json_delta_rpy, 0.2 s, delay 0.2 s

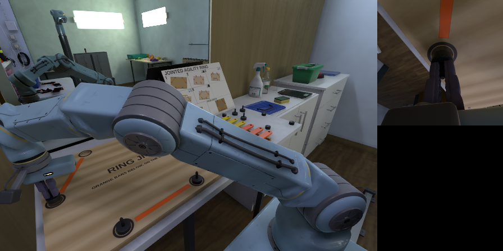R 518 480 52, 0 0 -100, -24 -97 0, 6. Base. Camera 25 400 399, 70 -56 -44, -63 -77 -3

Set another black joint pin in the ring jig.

{"arm": {"position": {"x": -0.7, "y": 0.2, "z": -3.4}, "grip": 0.01}}
